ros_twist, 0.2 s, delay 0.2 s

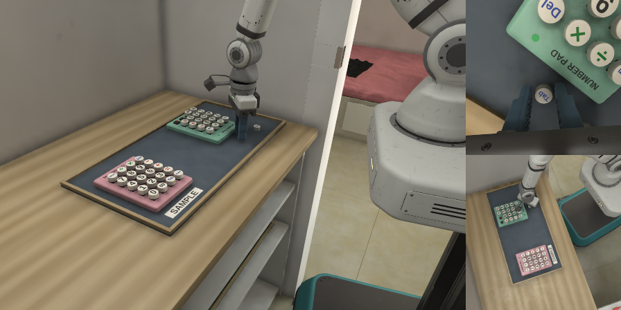R 491 -101 25, -1 0 -100, 52 -86 0, 26. Base. Camera 278 765 482, 22 -83 -51, -96 -28 4

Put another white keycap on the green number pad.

twist: {linear: {x: 0.004, y: -0.003, z: 0.036}, angular: {x: 0.00, y: 0.00, z: 0.00}}
gripper: {position: 0.000}
cmd_vel: {linear: {x: 0.000, y: 0.000}, angular: {z: 0.00}}
